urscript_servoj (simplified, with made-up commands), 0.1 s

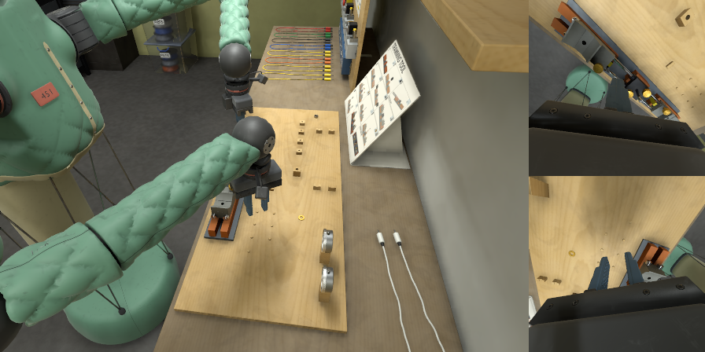R joints 85 48 -87 108 -94 90 118, 749 -207 121, -1 0 -100, -85 -53 1, 28. L joints 104 40 -106 120 95 -78 -71, 651 89 153, 0 0 -100, 51 -86 0, 0. Torso joints 682. Base. Camera 866 -743 720, -13 73 -67, 99 15 -3
right: servoj([1.4814, 0.8370, -1.5223, 1.8896, -1.6351, 1.5744, 2.0587])
right: rq_move(189)
left: servoj([1.8090, 0.6955, -1.8556, 2.0888, 1.6566, -1.3631, -1.2472])
left: rq_move(255)
set_torso([0.682])
set_base([0.000, 0.000, 0.0000])

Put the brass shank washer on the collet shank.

right: servoj([1.4661, 0.7389, -1.5460, 1.7601, -1.6640, 1.5382, 1.6129])
left: servoj([1.8206, 0.8315, -1.8701, 2.1105, 1.6493, -1.3870, -1.3596])
set_torso([0.683])
